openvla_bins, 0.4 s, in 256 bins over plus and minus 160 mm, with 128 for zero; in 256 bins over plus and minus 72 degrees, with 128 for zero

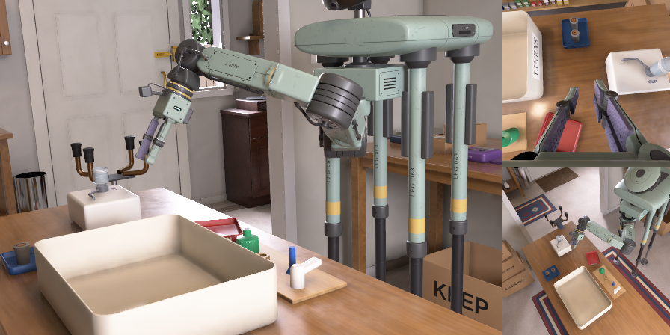R -232 -29 1347, -42 91 -3, -42 -17 89, 27. Base. Camera 426, -5 -98 -20

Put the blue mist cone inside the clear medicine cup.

184 139 74 127 112 124 58 128 128 128
